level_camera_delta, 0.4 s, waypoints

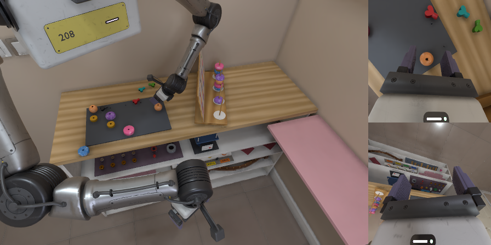R 26 598 195, 0 100 0, -73 0 -69, 94. L -134 744 803, -61 74 28, 41 0 91, 56. Base. Camera 1679, 1 76 65, 100 -1 0

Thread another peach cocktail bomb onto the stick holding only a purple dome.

R500500500 L501558500500520500500 B500500500
